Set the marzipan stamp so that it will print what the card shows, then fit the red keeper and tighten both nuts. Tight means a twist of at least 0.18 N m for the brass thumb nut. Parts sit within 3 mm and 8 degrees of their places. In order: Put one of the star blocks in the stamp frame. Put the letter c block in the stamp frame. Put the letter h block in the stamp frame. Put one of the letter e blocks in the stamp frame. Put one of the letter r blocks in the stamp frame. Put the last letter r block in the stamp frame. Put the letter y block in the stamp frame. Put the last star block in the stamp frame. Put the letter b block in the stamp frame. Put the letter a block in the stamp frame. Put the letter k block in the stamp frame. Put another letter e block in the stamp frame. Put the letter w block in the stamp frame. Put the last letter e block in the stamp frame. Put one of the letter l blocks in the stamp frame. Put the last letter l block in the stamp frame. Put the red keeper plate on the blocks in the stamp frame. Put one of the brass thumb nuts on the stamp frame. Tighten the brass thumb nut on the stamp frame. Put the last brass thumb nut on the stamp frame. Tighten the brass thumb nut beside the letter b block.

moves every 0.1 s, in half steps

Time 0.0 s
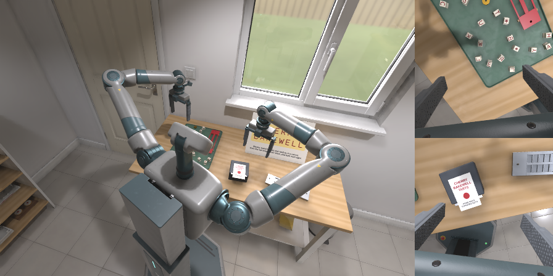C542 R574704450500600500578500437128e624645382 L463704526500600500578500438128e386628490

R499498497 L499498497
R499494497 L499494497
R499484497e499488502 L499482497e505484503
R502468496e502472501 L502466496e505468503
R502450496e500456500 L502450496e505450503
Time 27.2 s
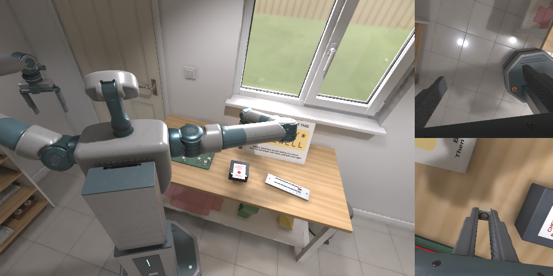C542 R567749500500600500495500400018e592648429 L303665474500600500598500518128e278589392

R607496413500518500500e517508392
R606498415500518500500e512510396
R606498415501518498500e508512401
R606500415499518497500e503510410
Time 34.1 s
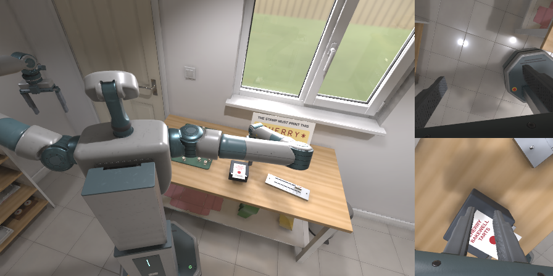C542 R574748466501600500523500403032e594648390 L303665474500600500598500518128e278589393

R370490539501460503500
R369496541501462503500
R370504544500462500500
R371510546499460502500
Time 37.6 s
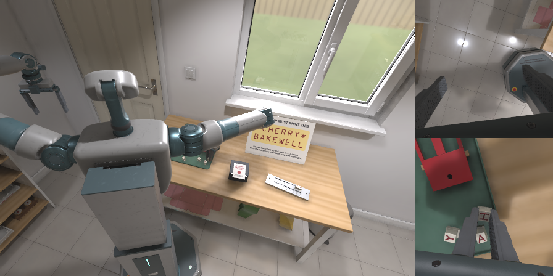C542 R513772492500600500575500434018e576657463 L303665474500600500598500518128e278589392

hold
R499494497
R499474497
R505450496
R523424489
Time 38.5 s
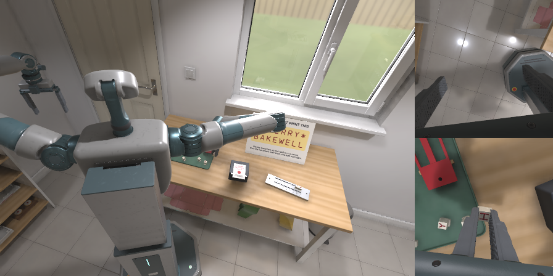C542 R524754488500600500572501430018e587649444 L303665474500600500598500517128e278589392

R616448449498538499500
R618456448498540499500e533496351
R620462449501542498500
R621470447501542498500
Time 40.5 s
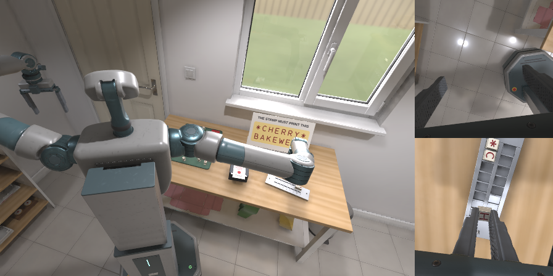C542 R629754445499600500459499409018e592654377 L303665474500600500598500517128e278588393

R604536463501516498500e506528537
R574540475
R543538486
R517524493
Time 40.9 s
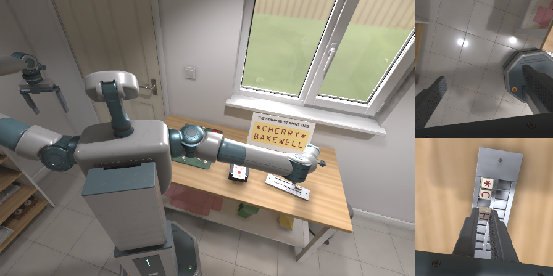C542 R644761440499600500453500412018e592658383 L303665474500600500598500518128e278589393

hold
hold
hold
hold
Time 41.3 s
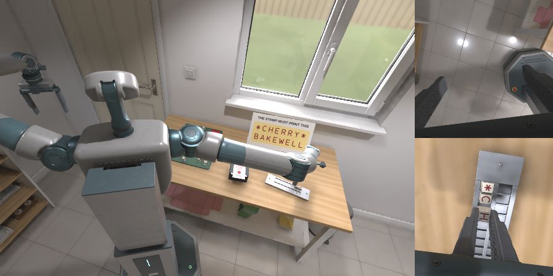C542 R645763440500600500453500412018e592659384 L303665474500600500598500518128e278589393

hold
hold
R498498499
R496498500
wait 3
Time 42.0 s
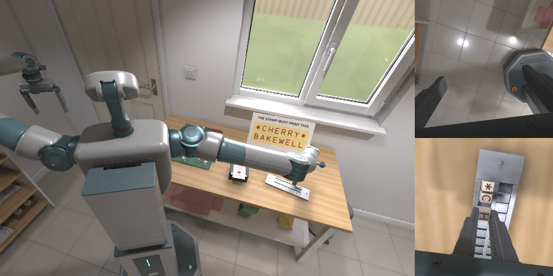C542 R644763440500600500453500412018e592658384 L303665474500600500598500518128e278589393

hold
R499512497
R502524496
R501530498
R499526497
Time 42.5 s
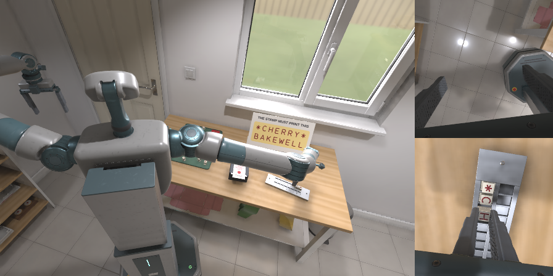C542 R645766440500600500453500412018e593660386 L303665474500600500598500518128e278589393

R499520497
R499516497
R499512497
R498510499
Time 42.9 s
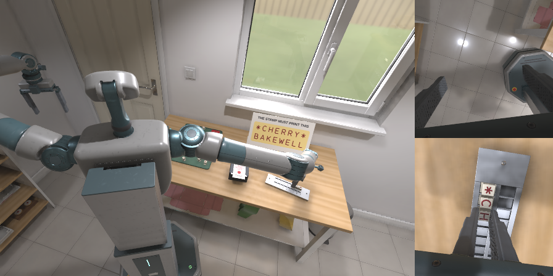C542 R645770440500600500453500412018e593661387 L303665474500600500598500518128e278589393

hold
hold
R499500497
hold
hold
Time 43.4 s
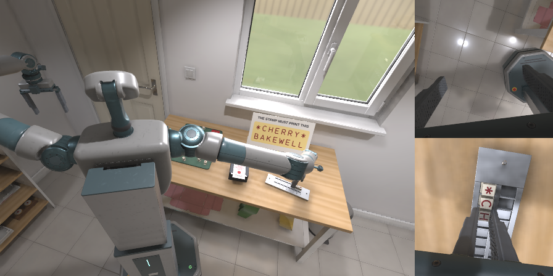C542 R645771440500600500453500412018e593662387 L303665474500600500598500518128e278589393

R499500497500500500510
R499500497500500500506
hold
hold
R496484498
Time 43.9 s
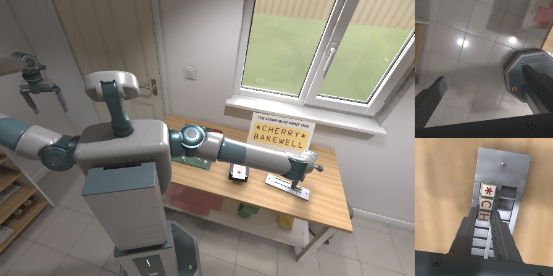C542 R645771440500600500453500412024e593662387 L303665474500600500598500518128e278589393

R494460499e501484485
R474440507e498472468
R440432521500502500500e497464458
R407438533500504500500e494464454
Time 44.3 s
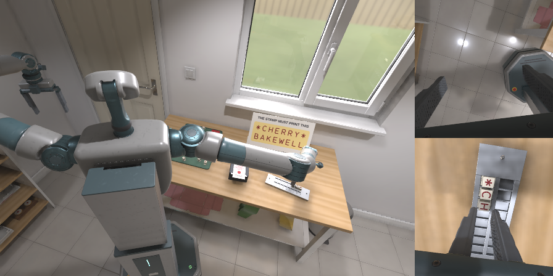C542 R641763441500600500453500412024e592658383 L303665474500600500598500518128e278589393

R384448542500506500500e497468467
R375460546500510500508e497476476
R371466546499512502500e499480488
R371468546499512502500e501486498
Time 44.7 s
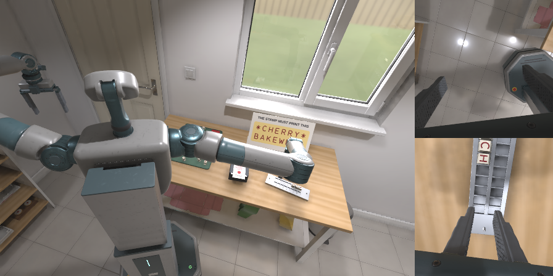C542 R621756449501600500449500414032e592653378 L303665474500600500598500518128e278589393

R371468546501512503500e503490508
R370470548501512503500e504492518
R370474548501514503500e506496523
R370476548499514502500e509498540
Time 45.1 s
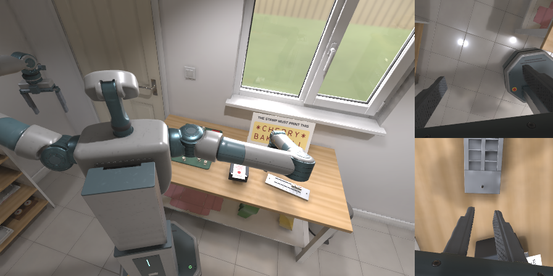C542 R599751458501600500442500418032e592651380 L303665474500600500598500518128e278588393

R370480548499512502500e510498550
R371484551500512500500e511498562
R369488550502512501500e510500573
R369492550502514501500e509502583
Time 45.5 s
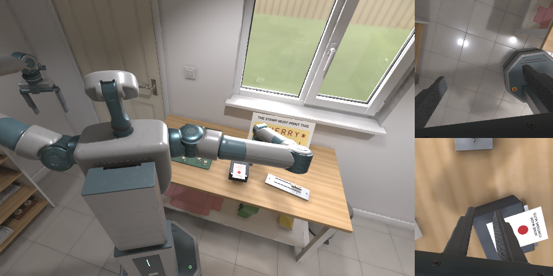C542 R577748467501600500436500423032e594651389 L303665474500600500598500518128e278589393

R370496548501512503500
R370500548499512502500
R370504548499512502500
R369508550499514502500
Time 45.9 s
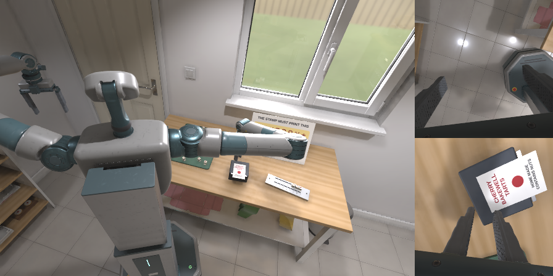C542 R555748475501600499431500428032e595650408 L303665474500600500598500518128e278589393

R371508551501514503500
R371508551502512501500
R370508548502512501500
R368510547501512503500
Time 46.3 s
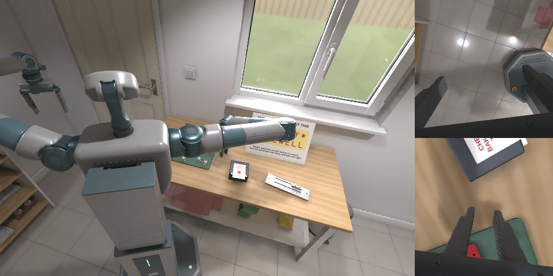C542 R532750484501600500425500434032e591648434 L303665474500600500598500518128e278589392

R370510548501512503500
R370512548499512502500e428504650
R370510548500512500500e416506648
R370512548500514500500e408504641
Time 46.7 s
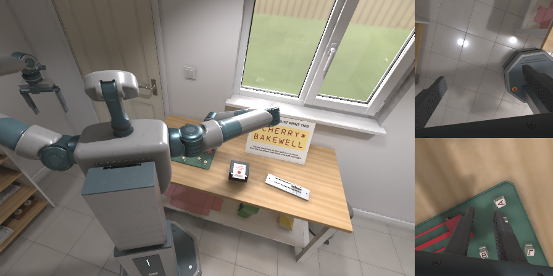C542 R510752493501600499421500439032e579649460 L303665474500600500598500517128e278589392

R370512548502514501500
R371514546502514501500
R369514545501512503500
R369514545501512503500e387522599
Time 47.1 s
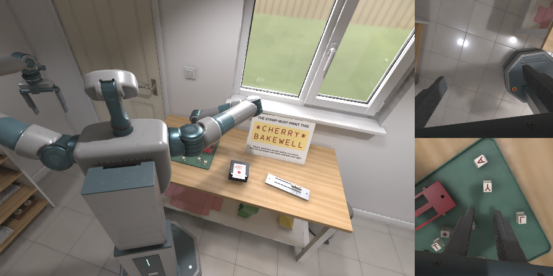C542 R488755502501600499416500446032e562651481 L303665474500600500598500517128e278589392

R371514546502510501500e384520591
R374518544502510501500e382522581
R383528541e387530568
R407536533e407532549
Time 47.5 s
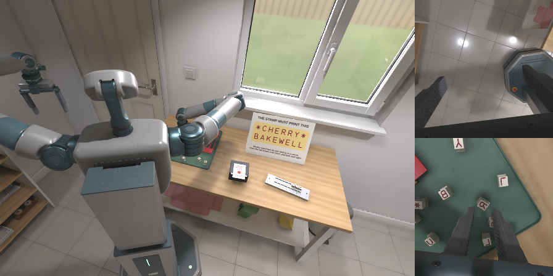C542 R466758510501600499413500451032e542655495 L303665474500600500598500518128e278589392

R441542519e435532530
R473532509
R493520501
hold
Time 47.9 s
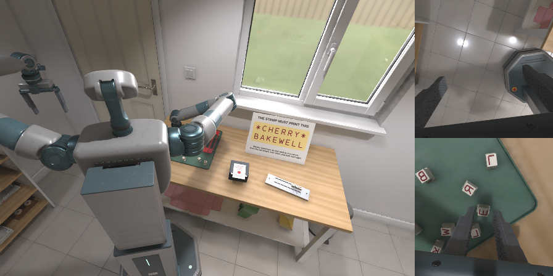C542 R458764512500600499413500451032e533660499 L303665474500600500598500517128e278589392

hold
hold
hold
hold
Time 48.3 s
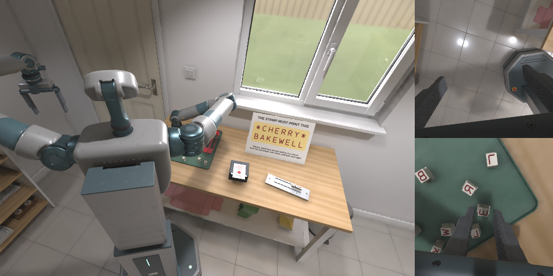C542 R458765512500600500413500451032e533660499 L303665474500600500598500518128e278589392

hold
R505498498
hold
hold
hold
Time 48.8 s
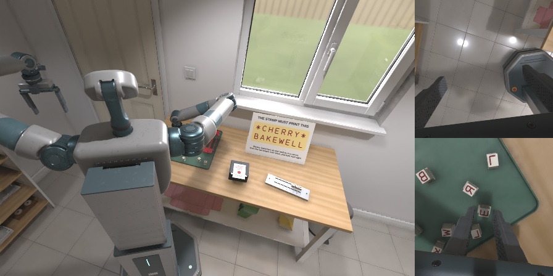C542 R458765512500600500413500451032e534660499 L303665474500600500598500518128e278589392

hold
R501514498500502500500
R499530497
R500540496
R502536496
